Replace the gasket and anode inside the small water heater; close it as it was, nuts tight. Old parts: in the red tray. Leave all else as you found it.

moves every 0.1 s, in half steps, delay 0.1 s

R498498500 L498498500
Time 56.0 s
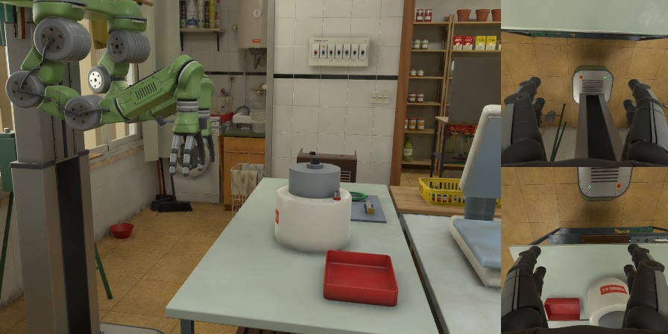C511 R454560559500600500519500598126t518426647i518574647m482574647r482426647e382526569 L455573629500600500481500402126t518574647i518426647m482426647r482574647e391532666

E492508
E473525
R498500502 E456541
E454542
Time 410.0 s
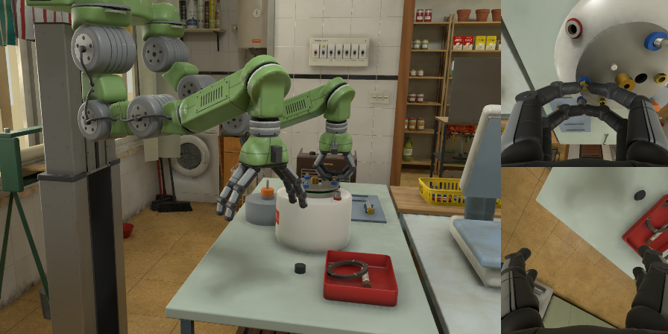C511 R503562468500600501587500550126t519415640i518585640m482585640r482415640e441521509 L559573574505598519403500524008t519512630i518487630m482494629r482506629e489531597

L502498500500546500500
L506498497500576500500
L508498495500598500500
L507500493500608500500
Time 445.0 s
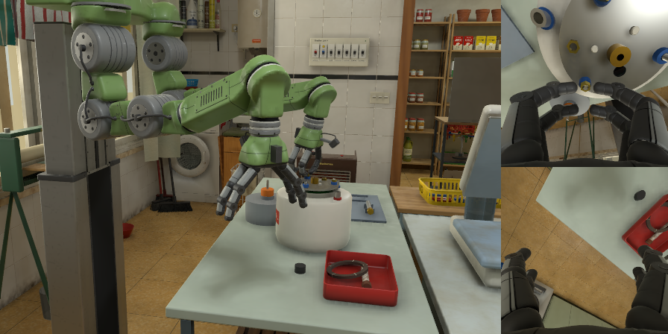C511 R503562468500600501587500550126t519415640i518585640m482585640r482415640e441521509 L536573588484598511444500417021t519519630i518482631m482483630r482517630e474516610

hold
L498498500500490500500
L496500498500468500500
L493500495500440500500
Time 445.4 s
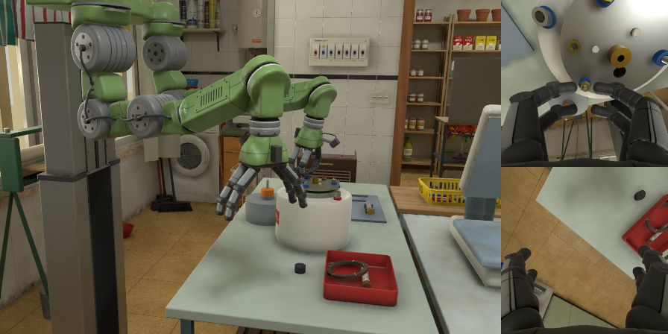C511 R503562468500600501587500550126t519415640i518585640m482585640r482415640e441521509 L536572588483598510449500414020t519519630i518482631m482482630r482518630e474516610

L493500491500414500500
L497498488500398500500e503520512
Re504498498 L499500490500390500500e499520512
L501500490500390500500
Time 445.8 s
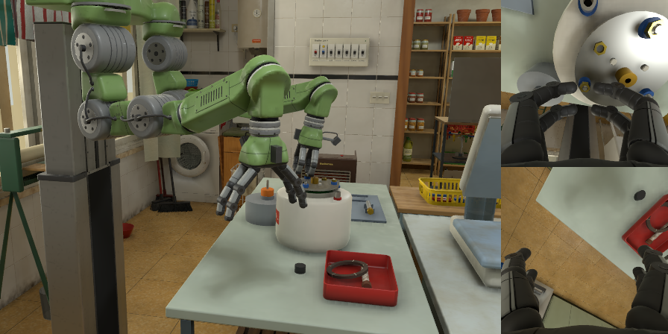C511 R503562468500600501587500550126t519415640i518585640m482585640r482415640e441521509 L536573585481598498511500401020t519519630i518482631m482482630r482518630e475520612

L503500490500390500500
L507498489500390500500
L509498491500390500500
L510500495500390500500
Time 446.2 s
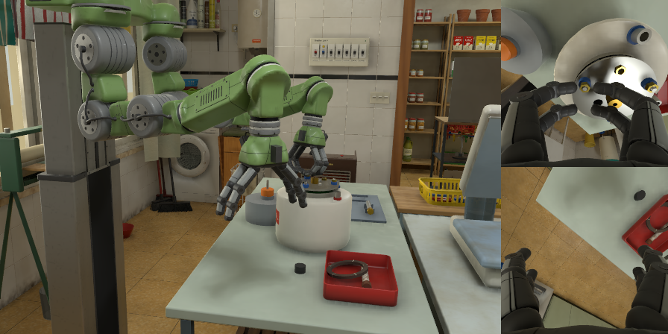C511 R503562468500600501587500550126t519415640i518585640m482585640r482415640e441521509 L538573582490598484586501448020t519519630i518482631m482482630r482518630e473531615

L512500499500390500500
L512498501500390498500
L512498503500388498500
L513498505500388500500
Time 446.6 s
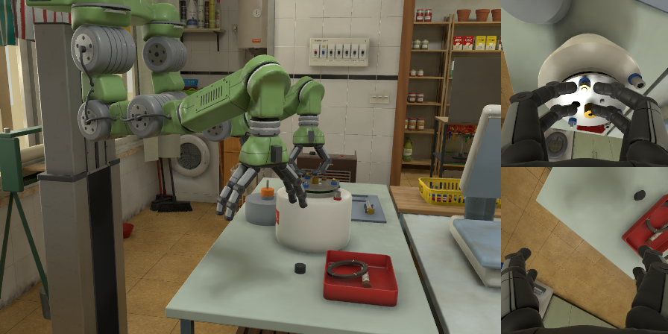C511 R503562468500600501587500550126t519415640i518585640m482585640r482415640e441521509 L541573582503598482599500517020t519519630i518482631m482482630r482518630e471539615

L513498509500390500500e491516495
L509498511500390500500
L505500514500390500500
L503498514500390500500
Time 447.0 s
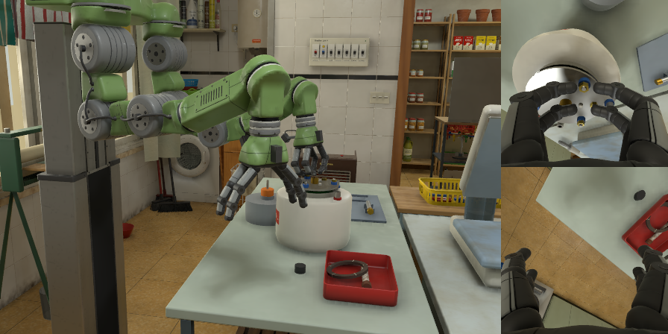C511 R503562468500600501587500550126t519415640i518585640m482585640r482415640e441521509 L544573584517598492546500589020t519519630i518482631m482482630r482518630e468545614

L502498516500390500500
L500498516500390500500
L496498517500390500500
Re502502500 L493498515500390500500e509482487
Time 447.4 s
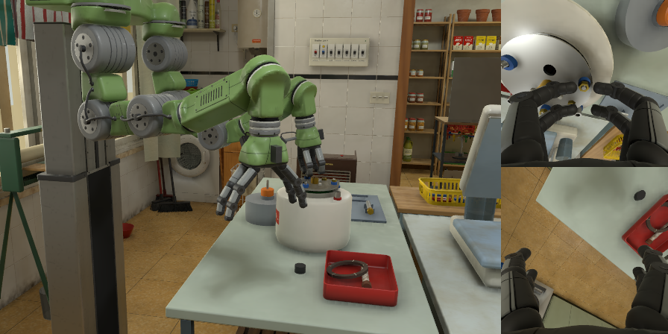C511 R503562468500600501587500550126t519415640i518585640m482585640r482415640e441521509 L544573587517598506467500594020t519519630i518482631m482482630r482518630e469545611

L489500513500390500500
L487498511500390500500
L485500510500390500500
L487498507500398498500
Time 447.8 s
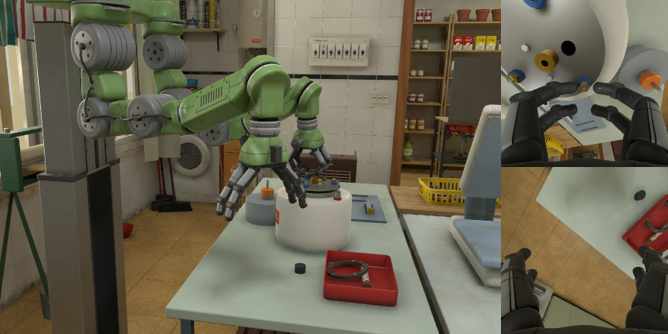C511 R503562468500600501587500550126t519415640i518585640m482585640r482415640e441521509 L542573590507598517409500541020t519519630i518482631m482482630r482518630e472540609

L486498505500416500500
L490498505500442500500
L494498505500472500500
L496498502
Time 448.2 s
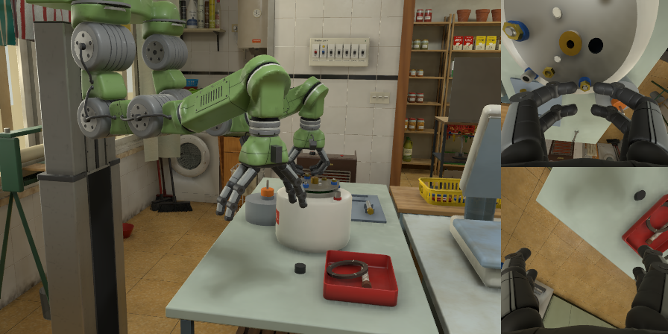C511 R503562468500600501587500550126t519415640i518585640m482585640r482415640e441521509 L540573590499598519400500497020t519519630i518482631m482482630r482518630e473534609

hold
hold
Lt499494500i500505500m500505500r500495500
hold
Li500505500
